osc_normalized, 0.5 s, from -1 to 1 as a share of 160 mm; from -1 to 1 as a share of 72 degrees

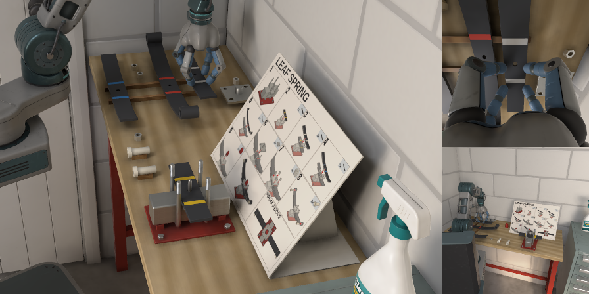R 620 -22 62, -1 0 -100, 42 -91 -1, 53, tips 0 -37 156, 35 0 156, 0 36 156, -36 0 156. Base. Camera -318 -1331 913, 51 65 -56, 80 -59 5

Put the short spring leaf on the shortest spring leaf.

[-0.232, -0.447, 0.353, 0.000, 0.000, 0.000, 0.52, 0.000, 0.000, 0.000, 0.000, 0.000, 0.000, 0.000, 0.000, 0.000, 0.000, 0.000, 0.000, 0.000, 0.000, 0.000]
